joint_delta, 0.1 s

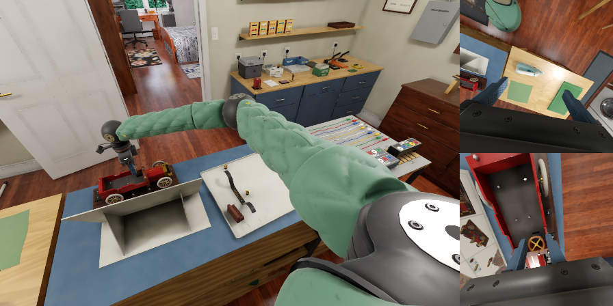R joints 78 20 -97 71 -99 78 -30, 909 -35 124, 0 -4 -100, 99 -12 0, 37. L joints 36 113 -17 114 116 -101 16, 469 650 656, 0 0 -100, 0 100 0, 110. Torso joints 883. Base. Head -34 41. Camera 133 -41 790, 62 -42 -66, -56 -83 1

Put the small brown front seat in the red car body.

R503502501504501503501500 B500500500
